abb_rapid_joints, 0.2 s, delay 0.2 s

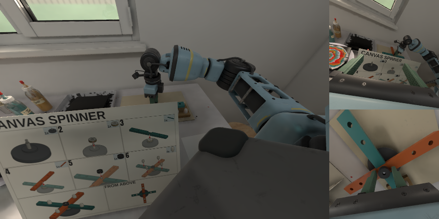R joints 120 53 -81 97 -90 97 8, 541 -311 83, -1 0 -100, 58 -81 -1, 42. L joints 102 43 -20 136 82 -83 -136, 432 126 351, 57 -72 -39, -70 -68 21, 110. Torso joints 325. Base. Head -43 43. Camera 200 -57 432, 53 -51 -68, -69 -73 0
T_ROB_R: MoveAbsJ [119.9,53.1,-80.8,96.9,-90.2,97.4,8.1], vmax, fine, tool0;
T_ROB_R: g_MoveTo 41.9;
T_ROB_L: MoveAbsJ [101.6,42.7,-19.9,136.5,81.9,-83.3,-136.3], vmax, fine, tool0;
T_ROB_L: g_MoveTo 110.0;
Set_torso [325.3];
Set_base [0.0,0.0,0.0];
Set_head [-43.5,42.6];

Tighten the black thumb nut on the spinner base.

T_ROB_R: MoveAbsJ [120.0,53.2,-80.9,96.9,-90.1,97.3,-43.1], vmax, fine, tool0;
T_ROB_L: MoveAbsJ [101.6,42.7,-19.9,136.5,81.9,-83.3,-136.2], vmax, fine, tool0;
Set_base [-0.1,0.0,0.0];
